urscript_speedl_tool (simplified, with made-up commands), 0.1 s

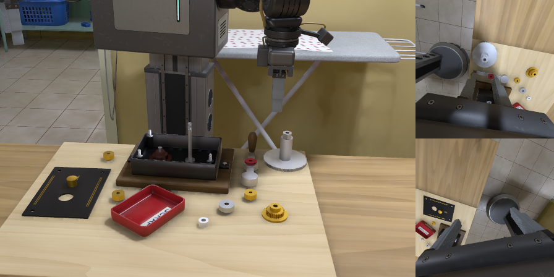R -416 252 1002, 0 100 -1, -48 1 87, 110. L 144 361 888, 0 100 0, -12 0 -99, 35. Base. Camera 1390, 0 45 89, 100 -1 0

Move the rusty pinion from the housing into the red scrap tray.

right: speedl(in_tool([0.000, 0.000, 0.000, 0.00, 0.00, 0.00]), a=5)
right: rq_move(0)
left: speedl(in_tool([-0.232, 0.060, -0.032, 0.00, 0.00, 0.00]), a=5)
left: rq_move(161)
set_base([0.000, 0.000, 0.00])
